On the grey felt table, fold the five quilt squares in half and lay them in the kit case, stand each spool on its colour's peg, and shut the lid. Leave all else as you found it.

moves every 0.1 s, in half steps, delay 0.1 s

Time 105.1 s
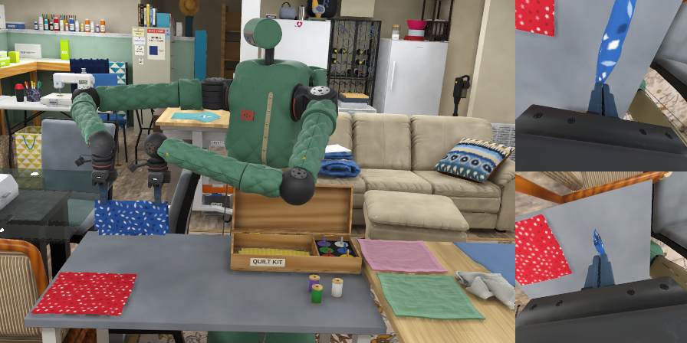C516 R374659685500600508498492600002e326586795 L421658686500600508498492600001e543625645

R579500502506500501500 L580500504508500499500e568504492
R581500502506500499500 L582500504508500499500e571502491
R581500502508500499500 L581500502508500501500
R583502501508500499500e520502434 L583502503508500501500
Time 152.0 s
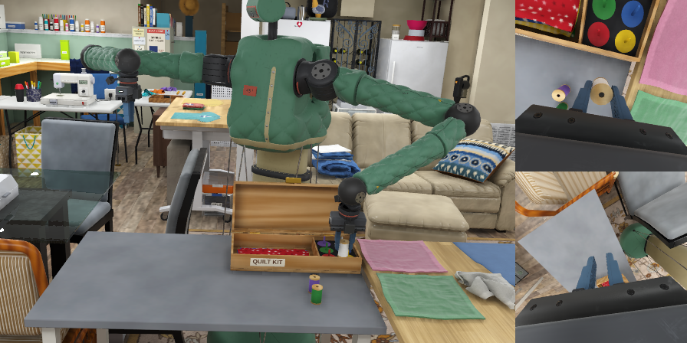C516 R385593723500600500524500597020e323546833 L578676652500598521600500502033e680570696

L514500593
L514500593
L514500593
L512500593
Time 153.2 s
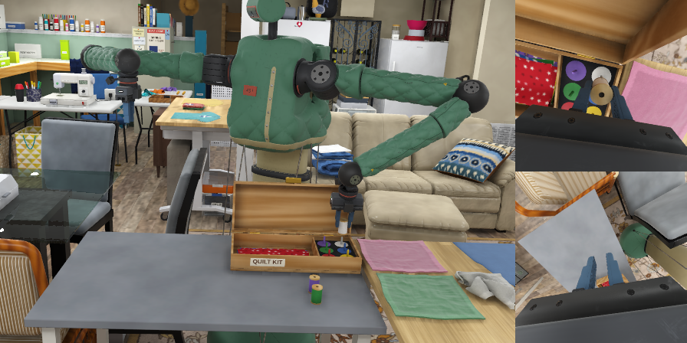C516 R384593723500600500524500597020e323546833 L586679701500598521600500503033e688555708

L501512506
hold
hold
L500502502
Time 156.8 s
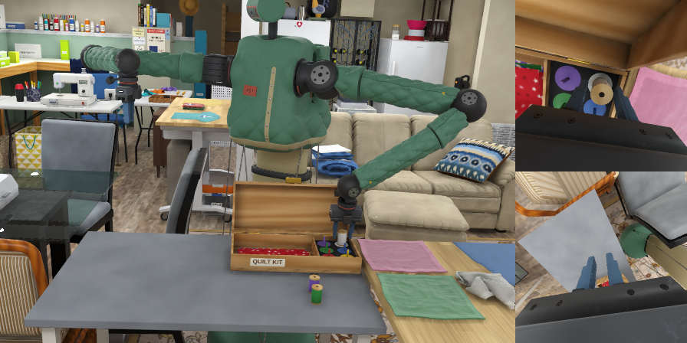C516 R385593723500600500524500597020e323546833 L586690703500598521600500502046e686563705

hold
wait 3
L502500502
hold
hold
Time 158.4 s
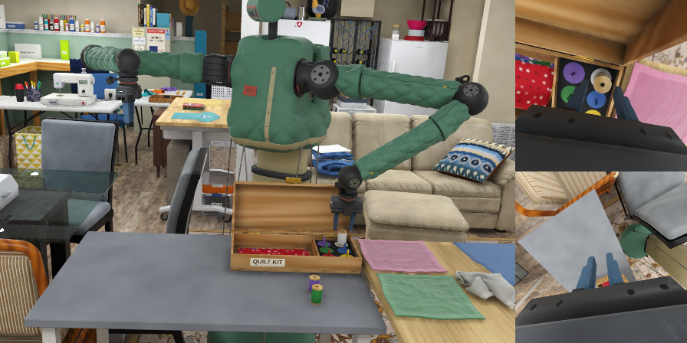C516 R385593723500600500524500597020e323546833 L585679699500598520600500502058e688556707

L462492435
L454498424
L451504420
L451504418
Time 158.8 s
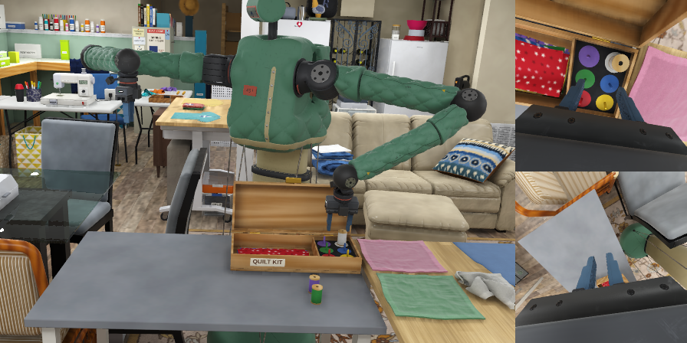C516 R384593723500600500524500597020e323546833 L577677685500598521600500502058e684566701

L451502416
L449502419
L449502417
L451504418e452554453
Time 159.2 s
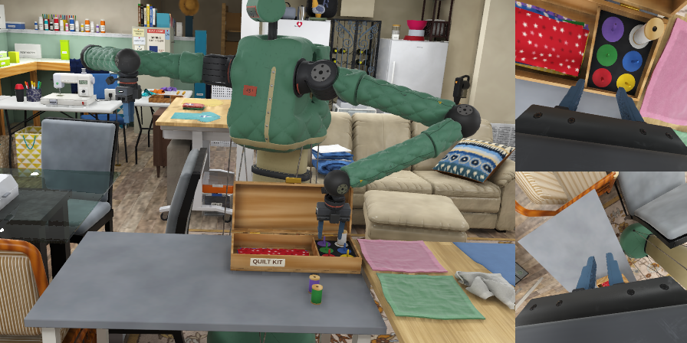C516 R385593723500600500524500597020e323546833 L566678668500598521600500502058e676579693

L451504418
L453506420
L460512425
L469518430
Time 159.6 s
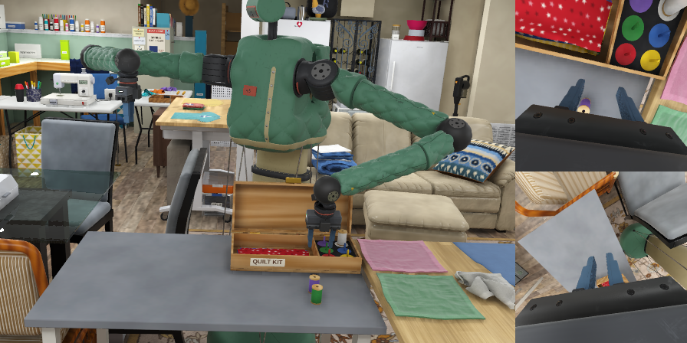C516 R384593723500600500524500597020e323546833 L556679651500598521600500502058e667589685

L478528437
L490538447
L497544452
L500544458
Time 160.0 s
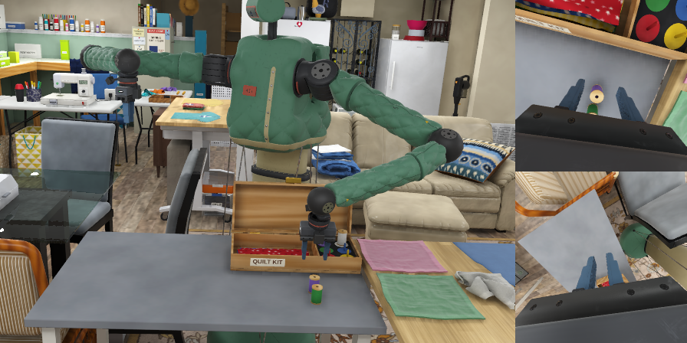C516 R384593723500600500524500597020e323546833 L552685637500598521600500502058e660596681

L501534467
L501522480
L501510492
hold
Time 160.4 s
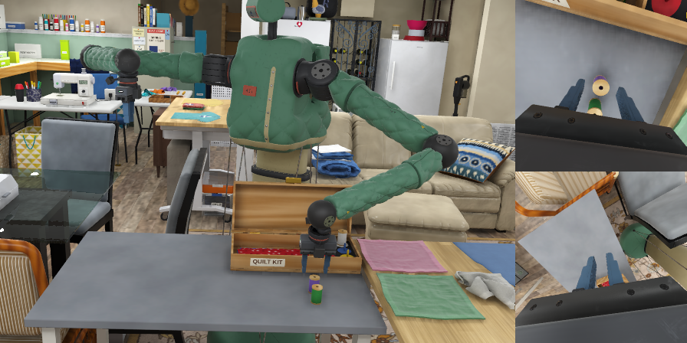C516 R384593723500600500524500597020e323546833 L552691631500598521600500502058e657599679

hold
hold
hold
L500506502
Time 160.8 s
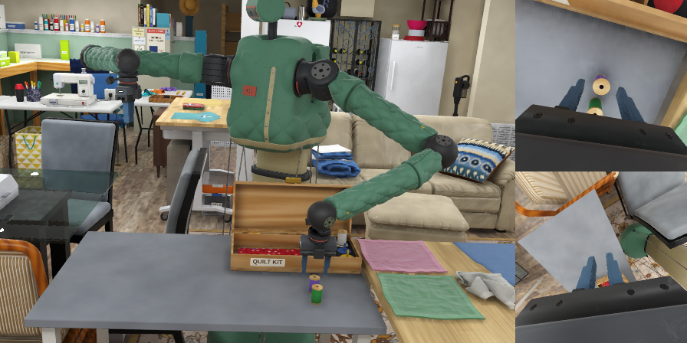C516 R384593723500600500524500597020e323546833 L552691631500598521600500502058e657599679

L500514502
L503524504500498500500
L503532504
L501536504
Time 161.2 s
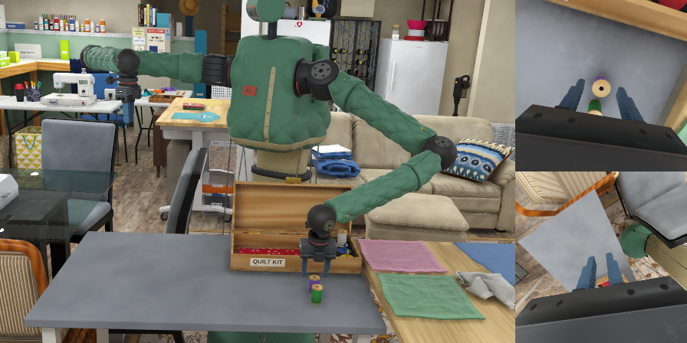C516 R384593723500600500524500597020e323546833 L553695631499598521600500503058e657601680

L501536504
L500528502
L500518502
L500508502
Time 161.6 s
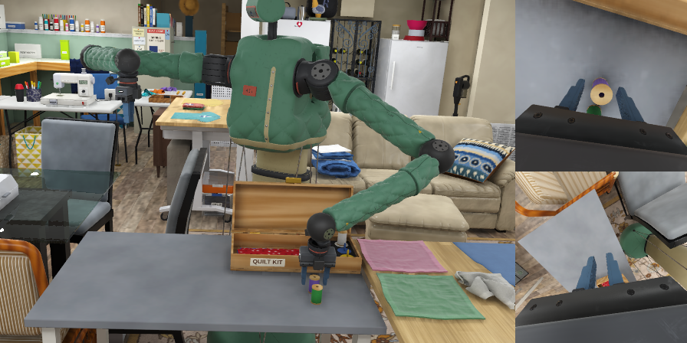C516 R384593723500600500524500597020e323546833 L553701631499598521600500503058e655603680

hold
hold
L500500502500500500496
hold
hold
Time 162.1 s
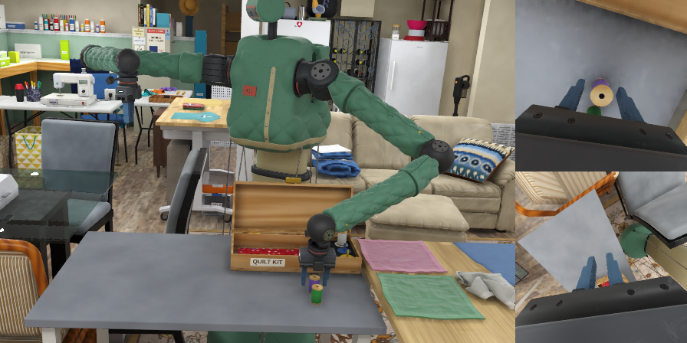C516 R384593723500600500524500597020e323546833 L553702631499598521600500503054e655603680

L500500502500500500496
hold
L500500502500500500496
hold
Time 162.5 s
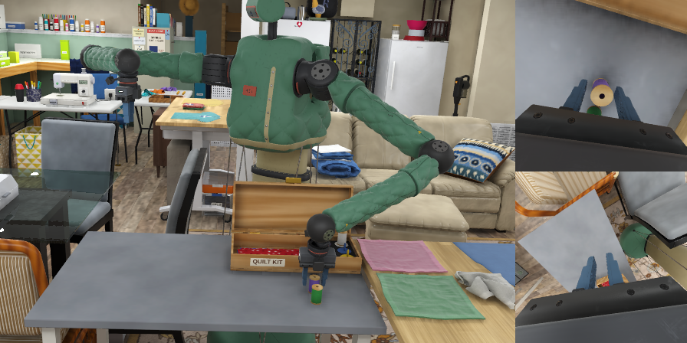C516 R384593723500600500524500597020e323546833 L553701632499598521600500503046e655603680

L502502502500500500496
hold
L500500502498500500496
L500500502
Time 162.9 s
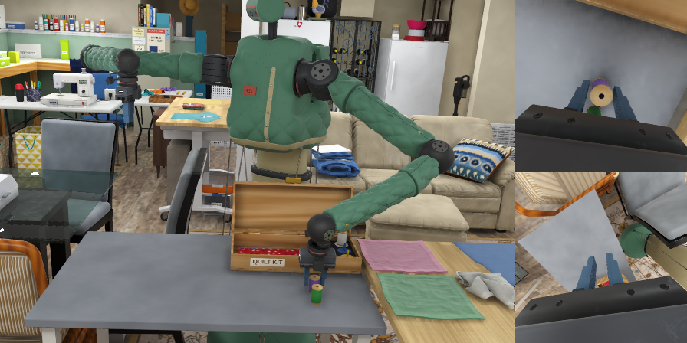C516 R384593723500600500524500597020e323546833 L553702632499598521600500503038e655603680

L500500502500500500496
hold
L500502502500500500496
hold
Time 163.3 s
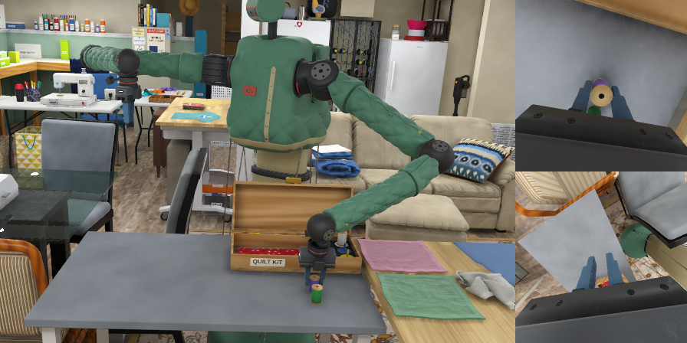C516 R384593723500600500524500597020e323546833 L553701632499598521600500503033e655603680

L500502502
hold
L500502502500500500496
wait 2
L500492502
L500480502
L500458500
L500444502
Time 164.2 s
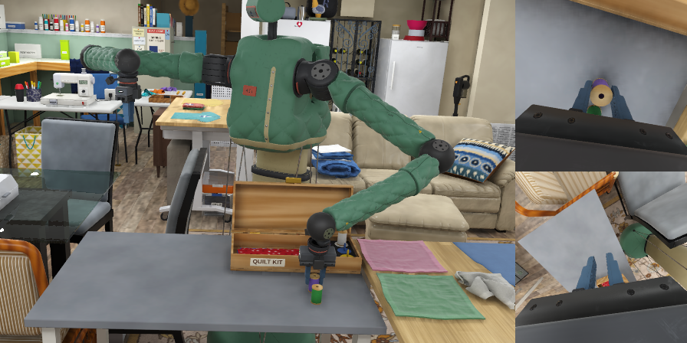C516 R384593723500600500524500597020e323546833 L553699632499598521600500503033e656601680

L500432502
L501430504
L503432506
L502436510e507470493
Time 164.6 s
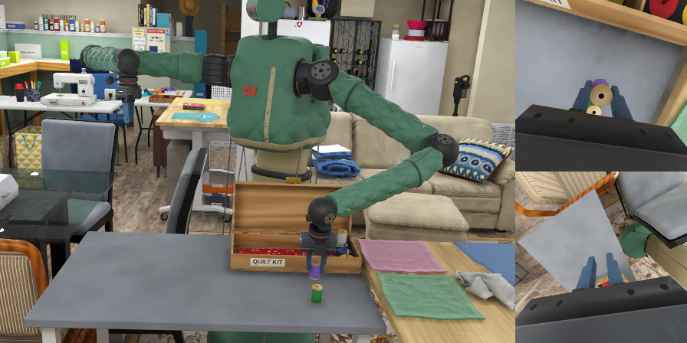C516 R385593723500600500524500597020e323546833 L553685632499598520600500503033e660595680

L506448523
L510462541
L514476563
L518488578
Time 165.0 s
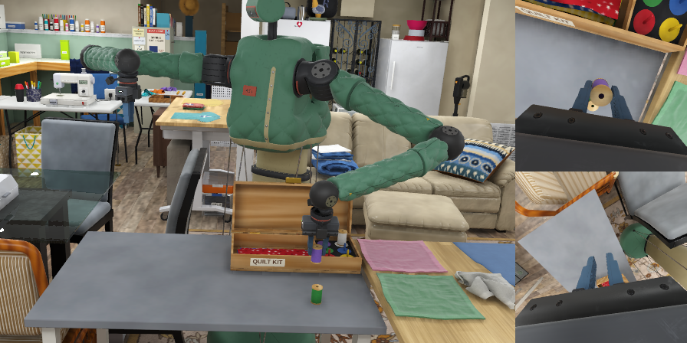C516 R384593723500600500524500597020e323546833 L554675638500598520600500503033e665589683

L522496588
L522500594
L520502594
L521502596
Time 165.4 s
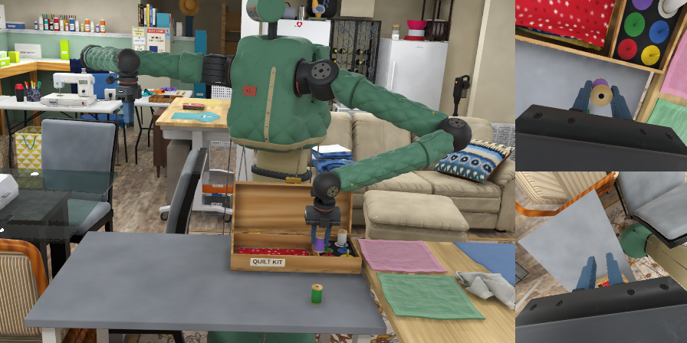C516 R385593723500600500524500597020e323546833 L558673656499598520600500503033e672583689

L520502592
L522502592
L522502594
L522500594
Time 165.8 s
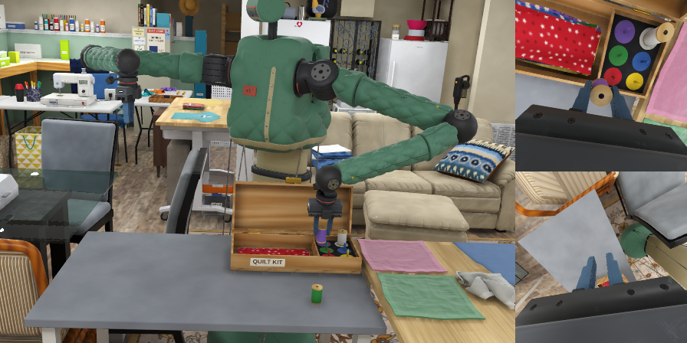C516 R384593723500600500524500597020e323546833 L563674675499598520600500503033e678576695

L523500598
L520502592
L518506580
L515510569
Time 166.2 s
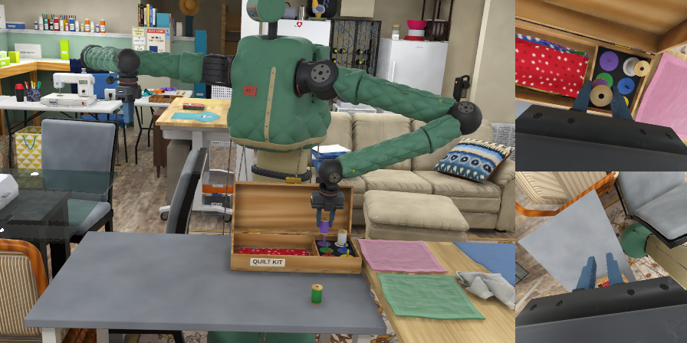C516 R385593723500600500524500597020e323546833 L567674694499598520600500503033e682571700

L511514547
L507520531
L502526516
L501526508
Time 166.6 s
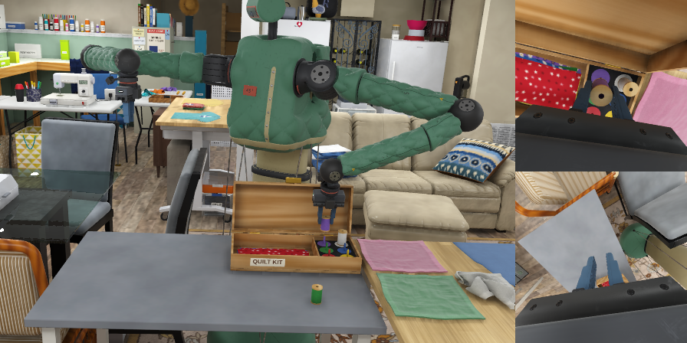C516 R384593723500600500524500597020e323546833 L569677702499598521600500503033e683571701

L502520502
L502514500
hold
hold
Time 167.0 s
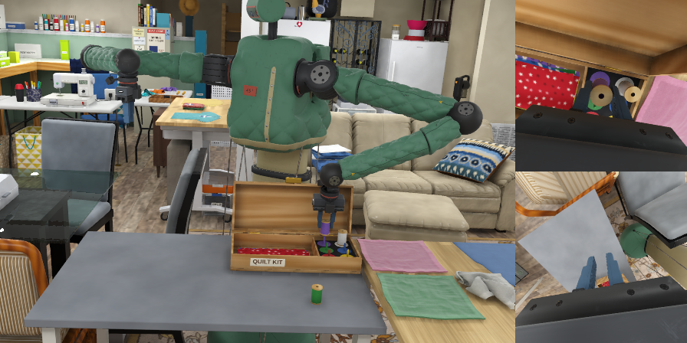C516 R385593723500600500524500597020e323546833 L569680702499598521600500503033e682573701

hold
L500502502
L502506502
L502510502500502500500
L500512502
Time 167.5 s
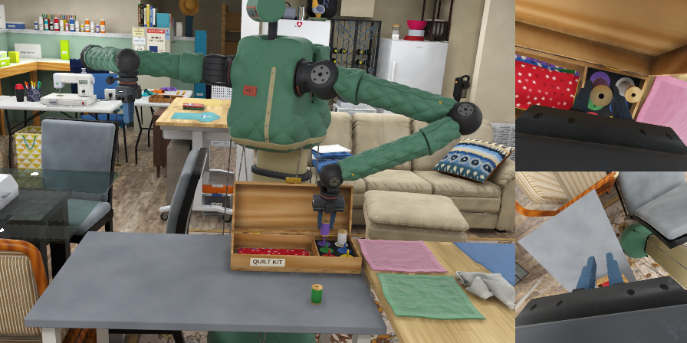C516 R384593723500600500524500597020e323546833 L569681702499598521600500503033e682573701

L500512502
L501512504
L501512504
L500512502
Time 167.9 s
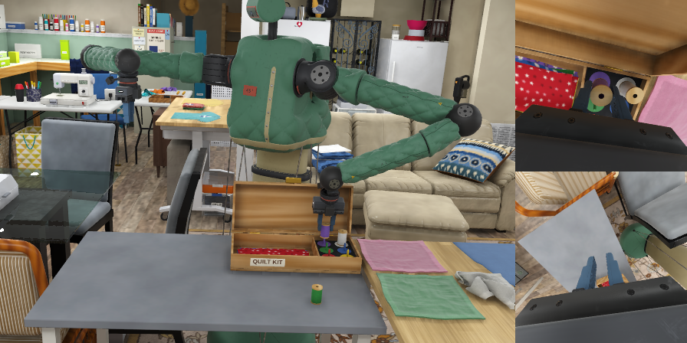C516 R384593723500600500524500597020e323546833 L569683703500598521600500502033e682575701

L500512502
L500512502
L500512502
L500512502
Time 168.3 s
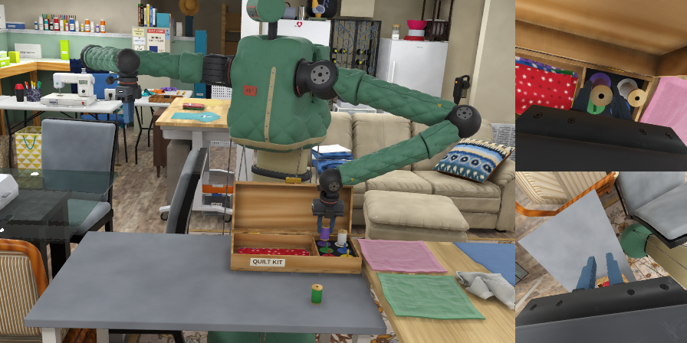C516 R384593723500600500524500597020e323546833 L569686702500598521600500502033e681576700

L500512502
L500512502
L500512502
L500512502
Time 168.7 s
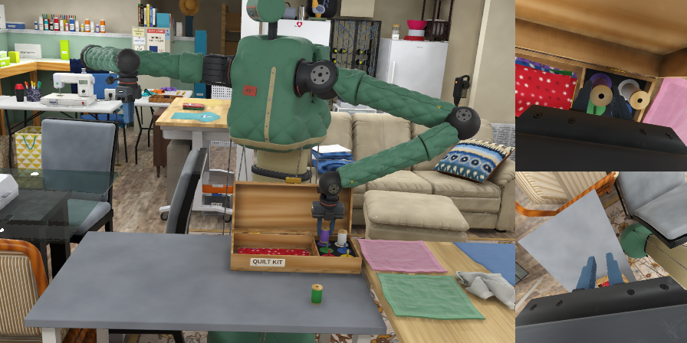C516 R384593723500600500524500597020e323546833 L569688703500598521600500502033e681577700

L500512502
L500512502
L500510502
hold
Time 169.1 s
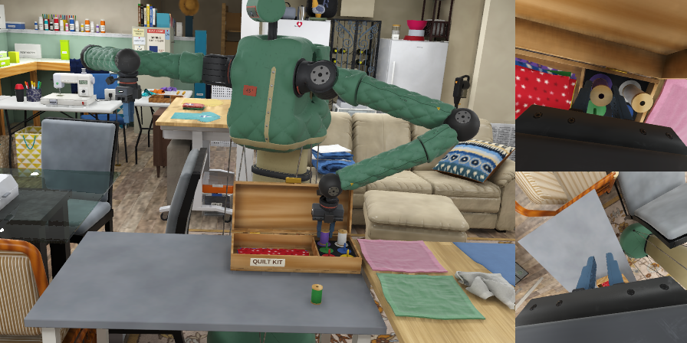C516 R384593723500600500524500597020e323546833 L569690703500598521600500502033e681579700

L500502502
hold
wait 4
L500502502500500500513
hold
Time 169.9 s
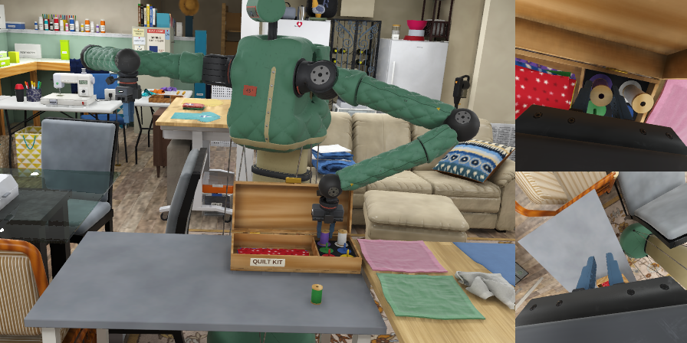C516 R384593723500600500524500597020e323546833 L569690703500598521600500502034e681579700

hold
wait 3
L502494502
L502486500
L500472498
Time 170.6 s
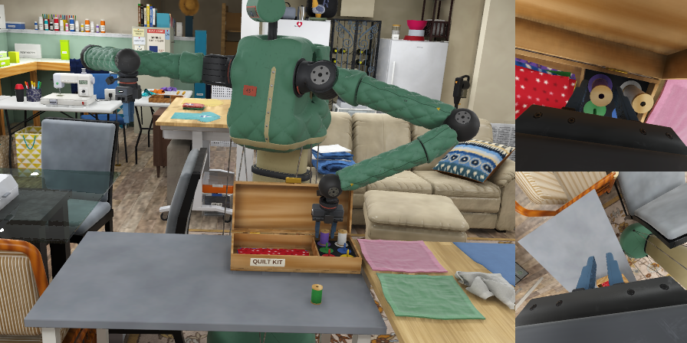C516 R384593723500600500524500597020e323546833 L570689703500598521600500502046e681578700

L499462496
L498458490500498500500
L497460480500498500512
L493470465
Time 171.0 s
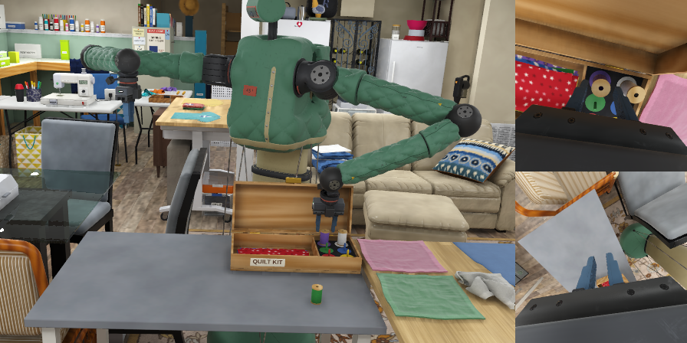C516 R384593723500600500524500597020e323546833 L569681701499598521600500503046e682573701

L490480449
L485490429
L481498418
L478502412
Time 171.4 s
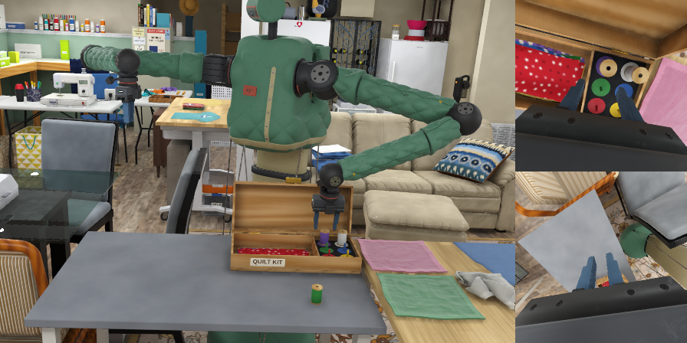C516 R384593723500600500524500597020e323546833 L567677688500598521600500503058e680575698

L480502408
L480502406
L480502408
L478504408
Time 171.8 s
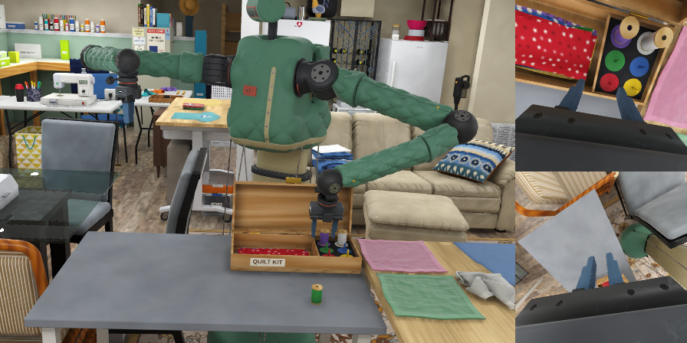C516 R385593723500600500524500597020e323546833 L562677669499598521600500503058e675582692

L478504410
L480502408
L480502408e458532462
L480504408e455530460
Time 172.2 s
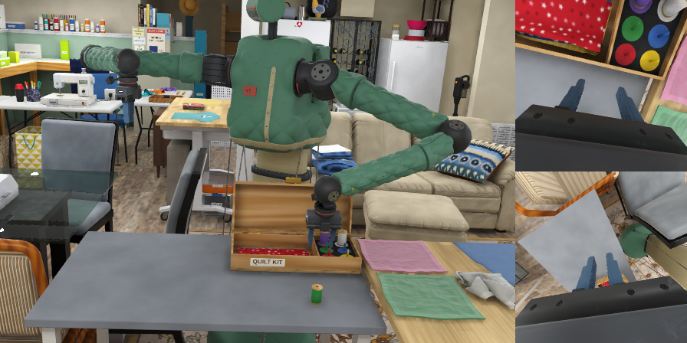C516 R384593723500600500524500597020e323546833 L558678649499598521600500503058e668589686

L480506408
L483512418
L487518427
L492528434
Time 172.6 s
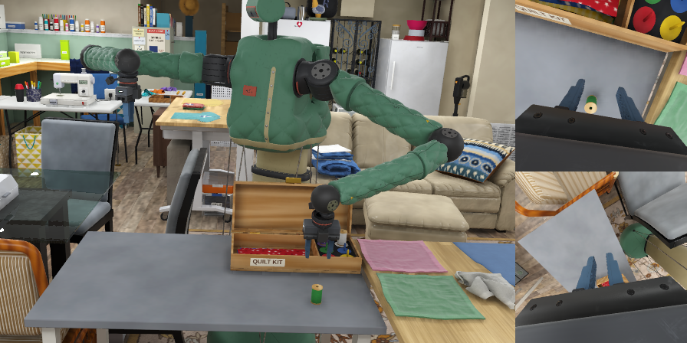C516 R384593723500600500524500597020e323546833 L554680631499598521600500503058e659595680

L497536442
L501544451
L502544457
L501536469
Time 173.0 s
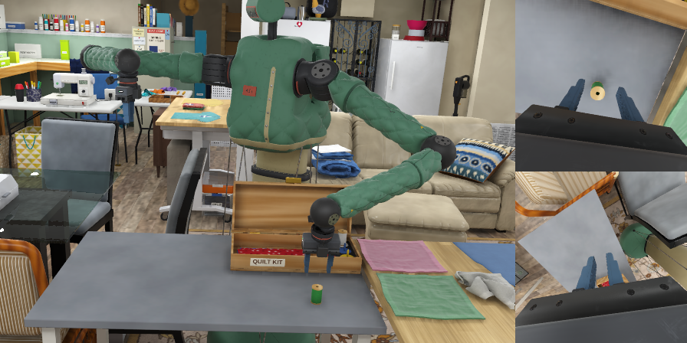C516 R384593723500600500524500597020e323546833 L553687619499598521600500503058e653601677

L501522482
L501510492
hold
hold
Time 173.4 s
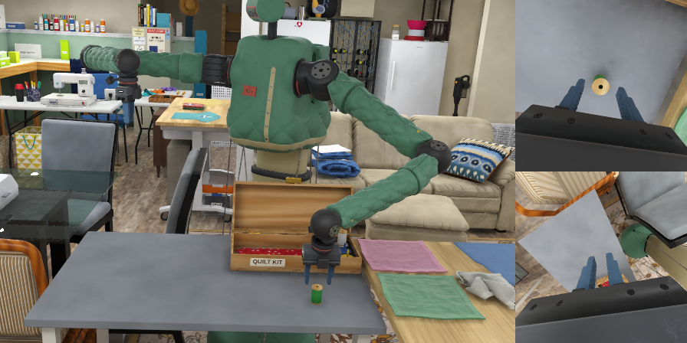C516 R384593723500600500524500597020e323546833 L553691615499598521600500503058e651602676

hold
L500506502
L500514502
L500524502
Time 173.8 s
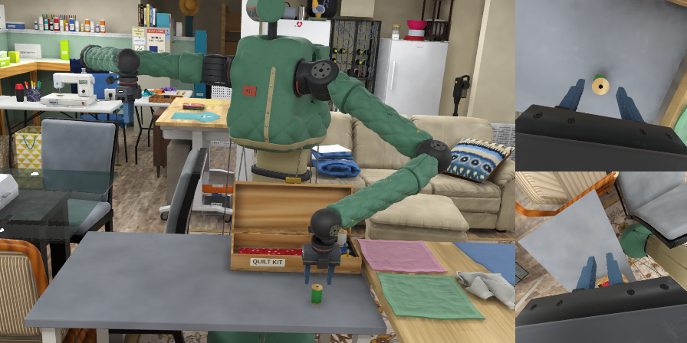C516 R384593723500600500524500597020e323546833 L553692615500598521600500503058e651603676

L501532504
L501536504
L501536504
L501528504
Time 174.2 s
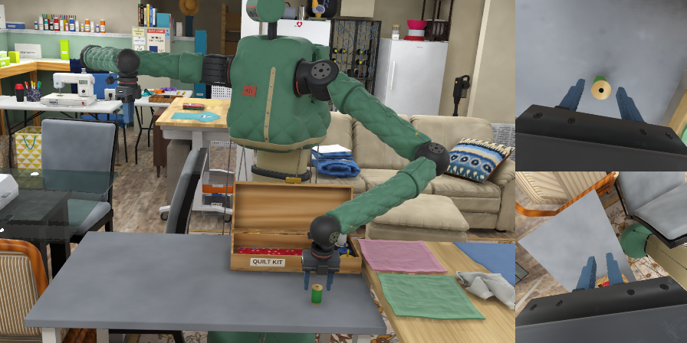C516 R384593723500600500524500597020e323546833 L553698615500598521600500503058e650606676

L501518504
L500508502
hold
hold
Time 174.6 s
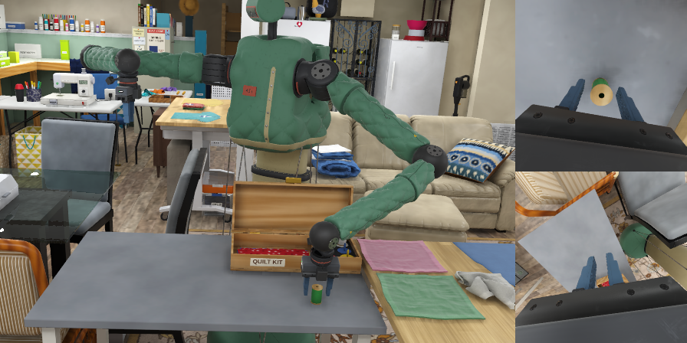C516 R384593723500600500524500597020e323546833 L553701615500598521600500503058e649607676

hold
L500500502498500500496
hold
hold
L500502502500500500496
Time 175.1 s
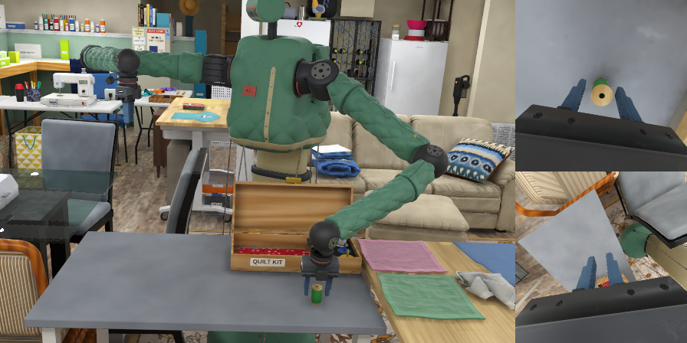C516 R384593723500600500524500597020e323546833 L553701616499598520600500503054e649607676

hold
L500500502500500500496
hold
L500500500500500500496
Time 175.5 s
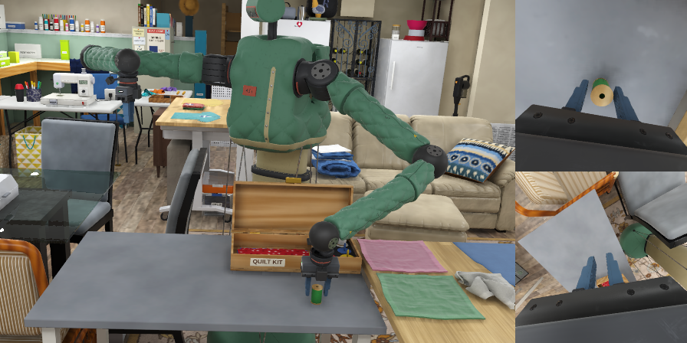C516 R384593723500600500524500597020e323546833 L553701616499598520600500503046e649607676

hold
L500502502500500500496
hold
L502500502500500500496
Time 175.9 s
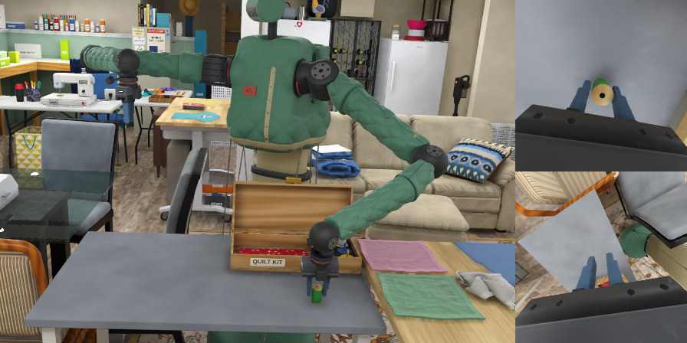C516 R384593723500600500524500597020e323546833 L553702615499598520600500503038e649607676

hold
L500500502500500500496
hold
L500502502500500500496
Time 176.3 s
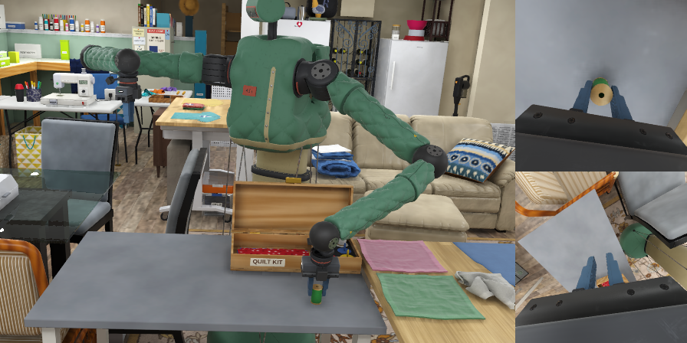C516 R384593723500600500524500597020e323546833 L553701615500598521600500503032e649607676

hold
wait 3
L500492502
L500480502
L500460502
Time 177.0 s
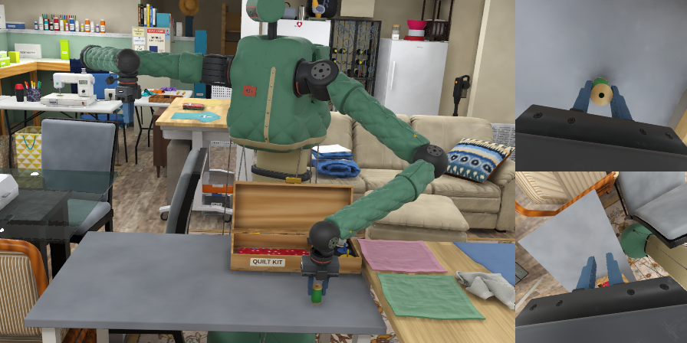C516 R384593723500600500524500597020e323546833 L553700615500598521600500503032e650606676

L500446502
L500436502
L500434502
L501436506e507472491
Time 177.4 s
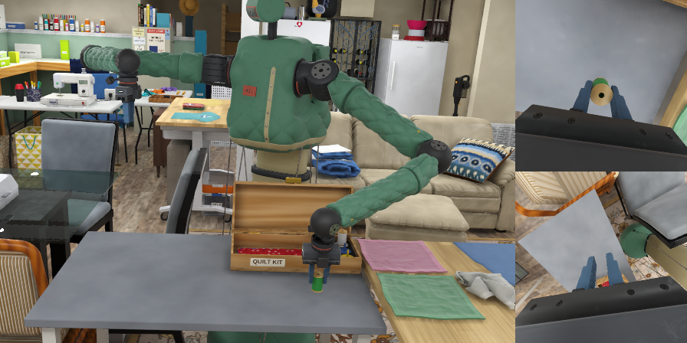C516 R385593723500600500524500597020e323546833 L553687615499598520600500503032e653601676

L502440512
L506452527
L511464543
L515478560
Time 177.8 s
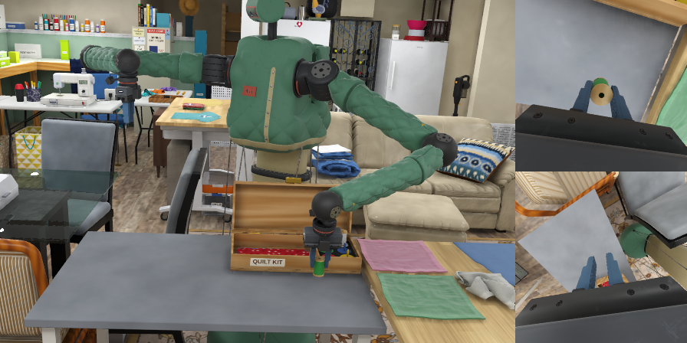C516 R384593723500600500524500597020e323546833 L554677620500598520600500503032e657595678

L517488574
L521496586
L520500588
L520502590
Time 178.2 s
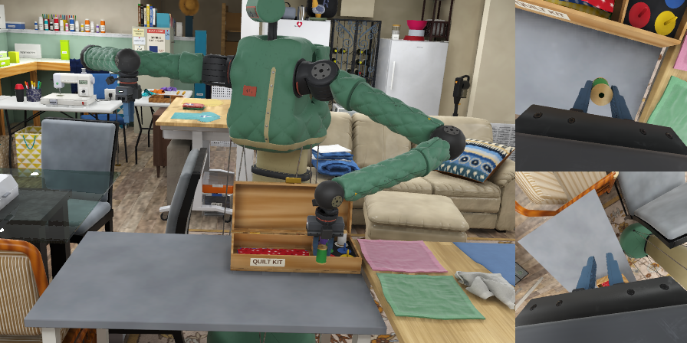C516 R385593723500600500524500597020e323546833 L558675636500598520600500503032e666589684

L520502590500502500500
L522502588
L522502590
L522502588
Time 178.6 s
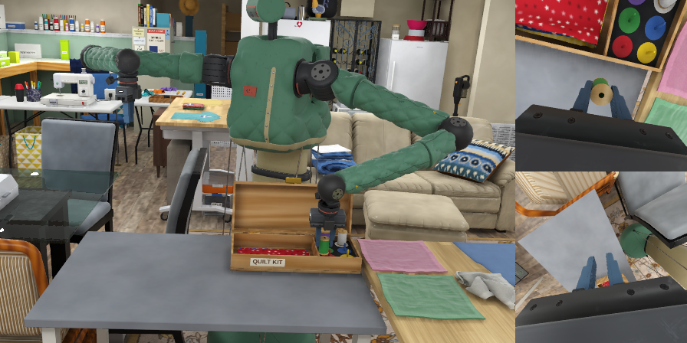C516 R385593723500600500524500597020e323546833 L562675655500598520600500502032e673583691

L520502590
L520500588
L522502590
L519502586
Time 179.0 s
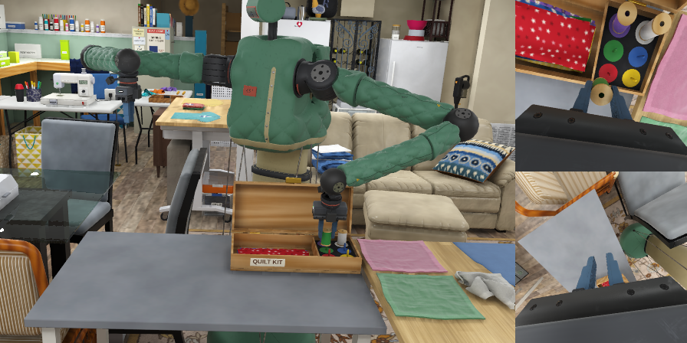C516 R385593723500600500524500597020e323546833 L567675673500598520600500502032e679576696

L518504576
L514510563
L511516547
L507520529
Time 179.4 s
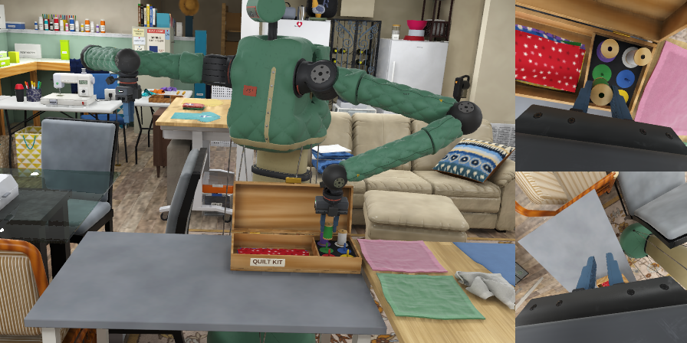C516 R384593723500600500524500597020e323546833 L570677686500598520600500502032e682572700

L504520514
L501518506
L501514504
hold
